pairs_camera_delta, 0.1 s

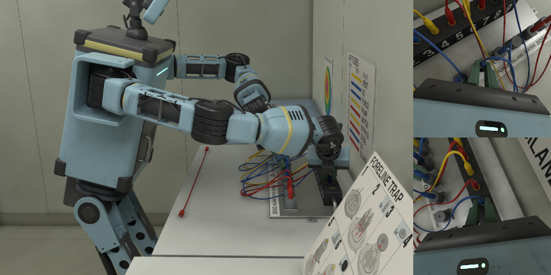R 361 115 1406, 23 61 76, 95 2 -30, 12. L 254 86 1556, 42 87 -26, -79 20 -58, 12. Base. Camera 570, -5 -96 -26

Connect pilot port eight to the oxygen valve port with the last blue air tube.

R: position x=-1 y=-1 z=+0 rotation rx=+0.5 ry=+0.0 rz=-0.1 grip=+16 | L: position x=-1 y=-1 z=+0 rotation rx=-0.6 ry=+0.1 rz=-0.3 grip=+16
